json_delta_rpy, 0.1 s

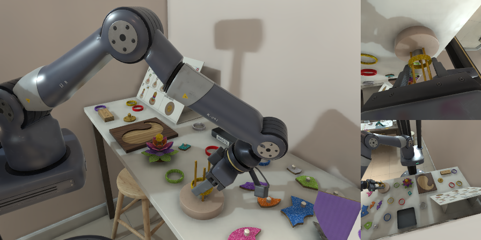R 421 -299 869, -31 54 -78, -87 -50 0, 58. Base. Camera 127 -690 1286, 45 78 -44, 86 -50 0

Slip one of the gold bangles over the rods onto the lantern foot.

{"arm": {"position": {"x": 0.0, "y": -0.6, "z": -4.3}, "grip": 0.47}}
